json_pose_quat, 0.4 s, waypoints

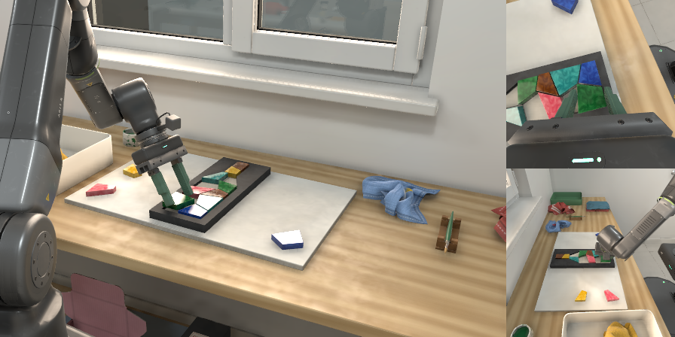R 554 71 58, -6 -51 -86, -99 12 0, 50. Base. Camera -330 -565 605, 81 42 -41, 47 -88 3
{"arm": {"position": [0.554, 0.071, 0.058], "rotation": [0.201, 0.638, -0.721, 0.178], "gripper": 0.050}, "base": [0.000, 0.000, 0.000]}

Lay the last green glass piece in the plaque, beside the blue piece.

{"arm": {"position": [0.552, 0.071, 0.048], "rotation": [0.203, 0.638, -0.721, 0.178], "gripper": 0.060}}
